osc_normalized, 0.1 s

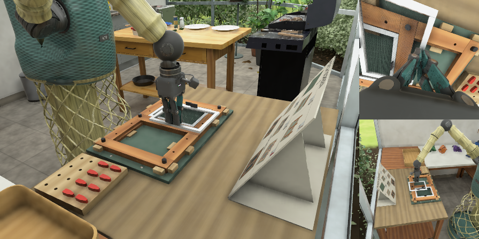R 753 -301 89, 0 0 -100, -3 -100 0, 3. Base. Camera 1162 -937 493, -46 75 -48, 87 49 -5

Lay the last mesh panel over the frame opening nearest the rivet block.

[-0.089, -0.148, -0.002, 0.000, 0.000, 0.000, 1.00, 0.000, 0.000, 0.000]
